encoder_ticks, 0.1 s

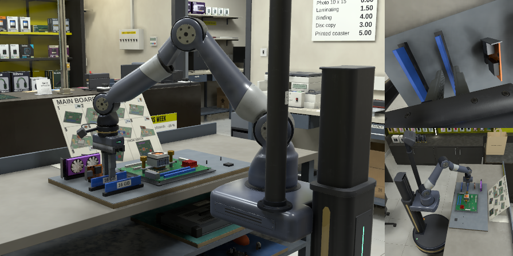R joints -33 48 75 0 57 122, 494 279 64, 0 0 -100, 100 1 0, 20. Torso joints 533. Base. Camera -766 1138 469, 71 -69 -17, -70 -72 0
1677,2591,2901,2049,2702,3438,20,533,0,0,2048

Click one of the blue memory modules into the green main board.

1677,2607,2905,2049,2682,3438,20,533,0,0,2048
